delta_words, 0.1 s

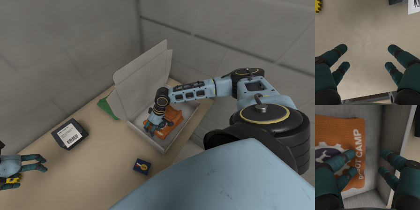R -22 620 280, -21 94 -26, -59 -33 -74, 41, tips 18 -29 131, 19 28 131, -19 28 131, -19 -28 131. L -467 509 59, 0 100 0, 83 0 56, 69, tips 18 43 131, 19 -42 131, -19 -43 131, -19 42 131. Base. Head -34 54. Camera 670, 0 81 58, 100 0 0

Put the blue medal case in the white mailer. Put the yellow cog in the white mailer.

R right 4 up 13 away 6 tipaway 1 tipright 1 open 2t500499500i500501500m500501500r500498500 L right 0 tipaway 0 open 1t500500500i500500500r500500500 B500500500
